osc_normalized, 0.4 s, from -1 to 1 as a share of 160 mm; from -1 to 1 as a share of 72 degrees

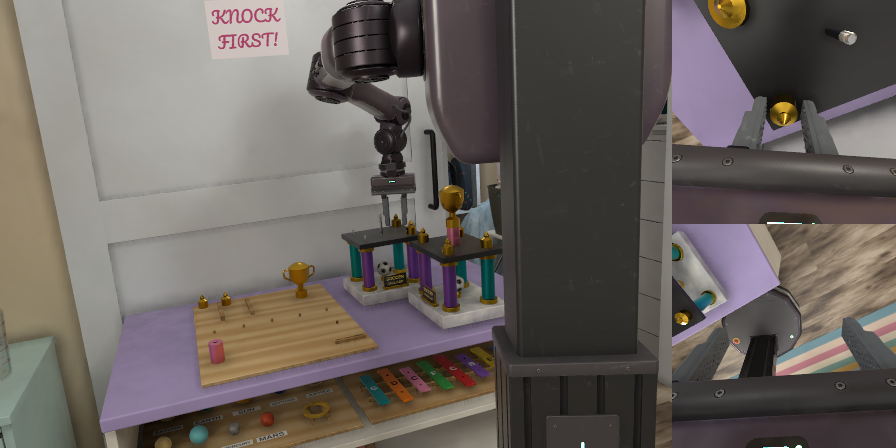R 407 -177 335, 0 0 -100, 0 -100 0, 110. L 619 216 170, 0 0 -100, 10 100 0, 33. Base. Camera -740 181 459, 97 14 -21, 12 -99 -9

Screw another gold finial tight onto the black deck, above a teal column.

[0.000, 0.000, 0.000, 0.000, 0.000, 0.000, -1.00, -0.001, 0.001, -0.001, 0.002, 0.001, 0.174, 0.77, 0.000, 0.000, 0.000]
